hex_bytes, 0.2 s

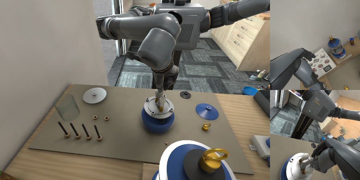R 100 335 395, 0 100 0, 64 0 77, 7, tips 17 34 123, 25 60 124, 6 55 124, -13 40 61. L 323 62 316, 0 100 1, 8 -1 100, 96, tips 17 13 122, 29 -106 123, 6 -107 125, -18 -107 121. Base. Camera 562, -1 66 75, 100 2 0

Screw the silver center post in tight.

803809802801809C24FFF8008008008008008008008008007FF80D7E8800800800800800800000800800800800800800800800800800800800800800800
